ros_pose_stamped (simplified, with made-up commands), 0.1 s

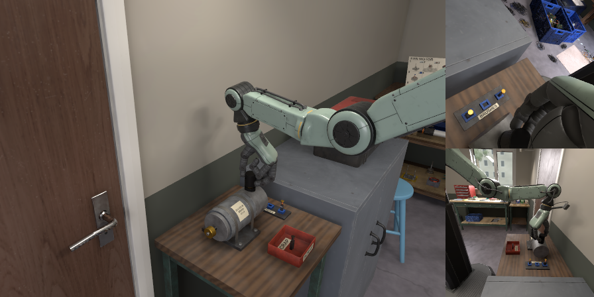R 712 84 157, 27 21 -94, -73 -60 -34, 31, tips 19 30 148, 31 79 149, 8 82 149, -14 51 68. Camera -17 660 673, 77 -49 -41, -54 -84 1
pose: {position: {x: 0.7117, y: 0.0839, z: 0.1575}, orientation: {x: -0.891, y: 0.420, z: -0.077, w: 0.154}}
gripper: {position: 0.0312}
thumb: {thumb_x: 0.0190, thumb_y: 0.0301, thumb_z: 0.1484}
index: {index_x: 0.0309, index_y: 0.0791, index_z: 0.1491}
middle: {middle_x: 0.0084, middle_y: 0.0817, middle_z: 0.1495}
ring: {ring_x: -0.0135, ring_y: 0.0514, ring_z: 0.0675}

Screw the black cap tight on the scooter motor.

pose: {position: {x: 0.7114, y: 0.0841, z: 0.1583}, orientation: {x: -0.843, y: 0.508, z: -0.091, w: 0.152}}
gripper: {position: 0.0179}
thumb: {thumb_x: 0.0196, thumb_y: 0.0305, thumb_z: 0.1484}
middle: {middle_x: 0.0084, middle_y: 0.0816, middle_z: 0.1495}
ring: {ring_x: -0.0135, ring_y: 0.0517, ring_z: 0.0670}
